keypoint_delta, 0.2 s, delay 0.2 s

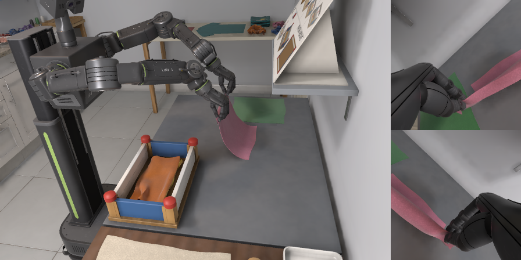R 53 553 990, 1 100 0, 98 -1 -21, 0, tips 12 29 105, 17 40 105, 5 41 105, -10 39 102, -24 40 92. L 94 549 1181, 0 100 0, -98 0 20, 0, tips 13 -33 105, 19 -41 105, 2 -42 105, -10 -38 102, -24 -40 92. Base. Camera 713, -4 52 85, 100 7 0

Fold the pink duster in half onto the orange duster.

R459441509498501499498501500t504531485i498484492m499491495r500500500l500501500 L458439509500501500500501500t504469483i496517492m502508496r500499500l500499500 B500500500
